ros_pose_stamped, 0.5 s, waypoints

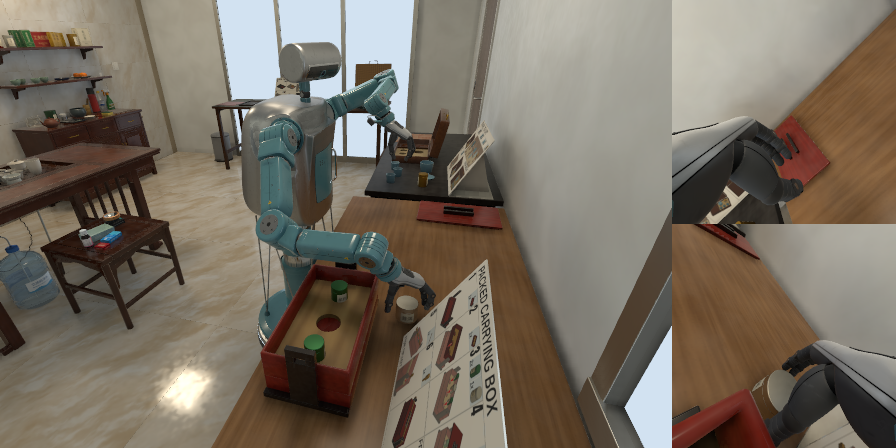R 514 -482 39, 0 0 -100, 90 43 0, 88, tips 15 -5 125, 21 99 126, 4 98 125. L 414 113 261, 0 0 -100, -100 2 0, 32, tips 15 -24 124, 21 -70 125, 4 -71 126. Base. Camera 542 -1209 664, -25 85 -47, 96 27 -3
right_pose: {position: {x: 0.5140, y: -0.4817, z: 0.0390}, orientation: {x: 0.535, y: 0.845, z: 0.002, w: 0.001}}
right_gripper: {position: 0.0881}
right_thumb: {thumb_x: 0.0150, thumb_y: -0.0048, thumb_z: 0.1246}
right_index: {index_x: 0.0213, index_y: 0.0985, index_z: 0.1257}
right_middle: {middle_x: 0.0037, middle_y: 0.0980, middle_z: 0.1253}
left_pose: {position: {x: 0.4140, y: 0.1133, z: 0.2614}, orientation: {x: -0.700, y: 0.714, z: 0.003, w: 0.000}}
left_gripper: {position: 0.0319}
left_thumb: {thumb_x: 0.0147, thumb_y: -0.0236, thumb_z: 0.1243}
left_index: {index_x: 0.0210, index_y: -0.0703, index_z: 0.1251}
left_middle: {middle_x: 0.0037, middle_y: -0.0708, middle_z: 0.1259}
base: {forward: 0.0000, left: 0.0000, turn_left: 0.000}

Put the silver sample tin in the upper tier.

right_pose: {position: {x: 0.5140, y: -0.4818, z: 0.0392}, orientation: {x: 0.535, y: 0.845, z: 0.002, w: 0.001}}
right_gripper: {position: 0.0723}
right_thumb: {thumb_x: 0.0152, thumb_y: 0.0026, thumb_z: 0.1247}
right_index: {index_x: 0.0212, index_y: 0.0912, index_z: 0.1257}
right_middle: {middle_x: 0.0038, middle_y: 0.0876, middle_z: 0.1253}
left_pose: {position: {x: 0.4142, y: 0.1132, z: 0.2612}, orientation: {x: -0.700, y: 0.714, z: 0.003, w: 0.000}}
left_gripper: {position: 0.0320}
left_thumb: {thumb_x: 0.0148, thumb_y: -0.0231, thumb_z: 0.1244}
left_index: {index_x: 0.0205, index_y: -0.0703, index_z: 0.1251}
left_middle: {middle_x: 0.0038, middle_y: -0.0708, middle_z: 0.1258}
base: {forward: 0.0000, left: -0.0001, turn_left: 0.000}
